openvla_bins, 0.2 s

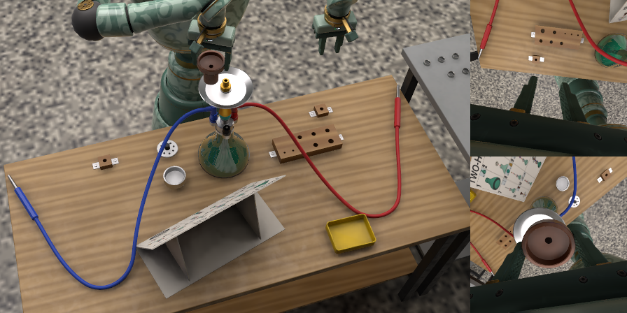R -62 -245 1607, -4 55 83, -98 -20 8, 73. L 271 -310 1774, -2 54 84, -98 15 -11, 36. Base. Camera 1719, 3 -55 -84

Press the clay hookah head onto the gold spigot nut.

152 126 138 129 125 121 146 128 128 128 128 128 128 83 128 128 128
